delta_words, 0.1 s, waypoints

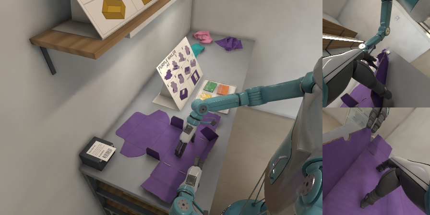R 104 873 631, -4 100 -2, -65 -4 -76, 96, tips 16 -14 122, 21 104 125, 5 104 125. L 133 823 463, 21 79 58, -27 62 -74, 96, tips 15 13 123, 21 -105 124, 4 -106 126. Base. Camera 1667, -1 68 73, 100 2 0

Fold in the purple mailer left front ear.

R right 3 down 18 away 2 tipaway 1 tipright 2t499506502i500502499m495510501 L left 5 down 1 away 1 tipaway 0t500499500m500501500 B500500500
